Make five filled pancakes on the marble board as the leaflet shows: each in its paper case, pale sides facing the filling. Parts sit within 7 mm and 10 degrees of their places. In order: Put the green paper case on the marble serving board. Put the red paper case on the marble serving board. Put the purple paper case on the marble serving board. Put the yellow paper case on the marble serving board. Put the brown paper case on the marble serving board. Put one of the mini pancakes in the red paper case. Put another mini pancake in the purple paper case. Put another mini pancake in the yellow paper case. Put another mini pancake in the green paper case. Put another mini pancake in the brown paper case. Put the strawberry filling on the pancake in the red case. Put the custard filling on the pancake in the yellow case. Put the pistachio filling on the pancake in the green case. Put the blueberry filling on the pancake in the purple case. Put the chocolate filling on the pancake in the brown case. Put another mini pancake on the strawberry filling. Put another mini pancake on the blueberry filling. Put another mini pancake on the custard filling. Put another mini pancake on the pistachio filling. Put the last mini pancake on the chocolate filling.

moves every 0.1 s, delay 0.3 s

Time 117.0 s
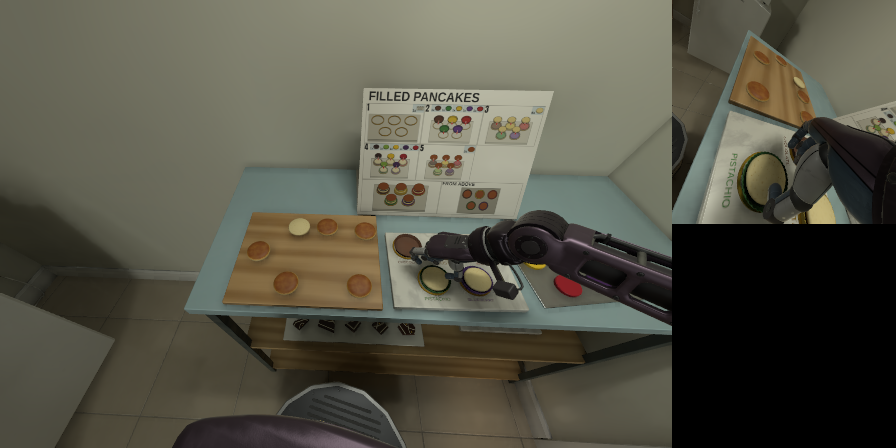C550 R550616316500600500415500553032t512509591i513570591m505538558r492534552l482533547e613560254

R448499523500502500500m500500501l500500501e469503542
R449500522l500500501
R449500523r500500501
R448499523501501500500
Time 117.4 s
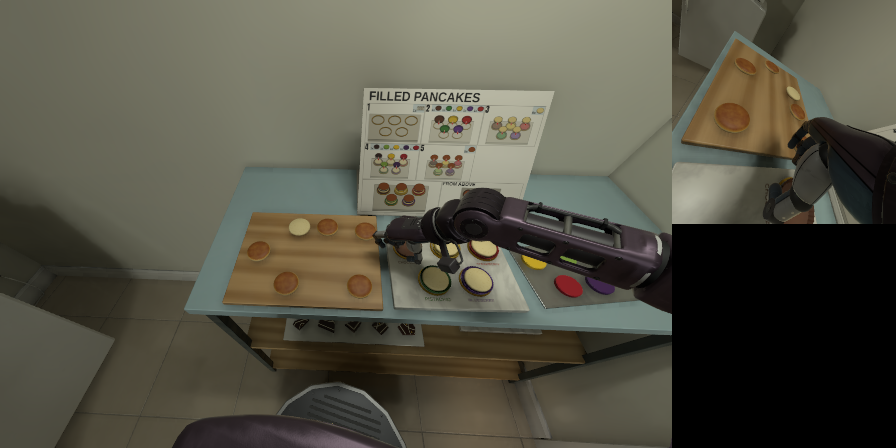C550 R530614325500600499416500554032t512509591i513570591m505536562r492534554l482533549e604560271

R448499523501502500500
R449500523
R449500523501502501500e453503525
R448501523e449501523
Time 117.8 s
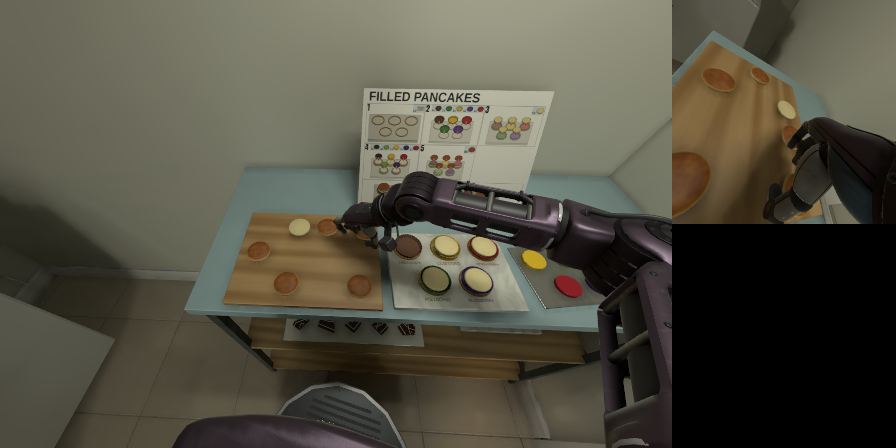C550 R509614334500600499417501556032t512509591i513570591m505537562r492534555l482533549e588561287

R453503521501501500500
R462507517501501500500
R473509512
R484510507
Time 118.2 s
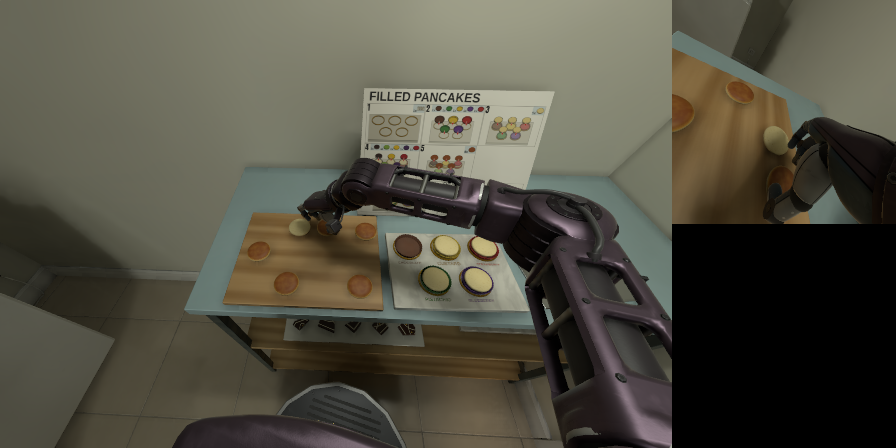C550 R488615344500600499418500558032t512509591i513570591m505537562r492534556l482533549e568562298

R492509503
R497507501
hold
hold
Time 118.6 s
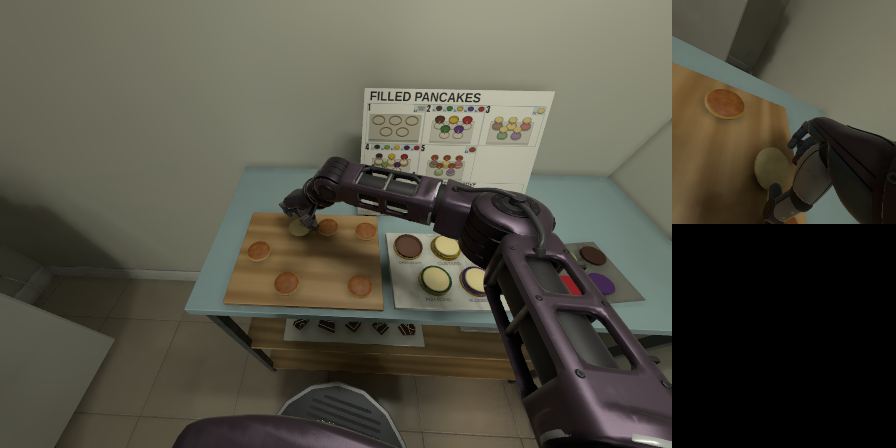C550 R479618348500600499419500558032t512509591i513570591m505537562r492534556l482533549e555565301

hold
hold
hold
R500500499
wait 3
R500502499
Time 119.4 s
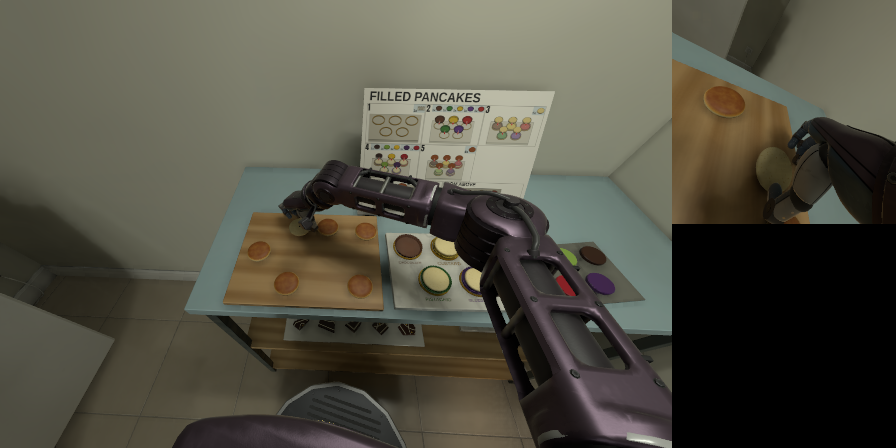C550 R478620348499600500419500558032t512509591i513570591m505537562r492534556l482533549e554566301

R500506499
R500508499
R499508499
R499506499
R499504499
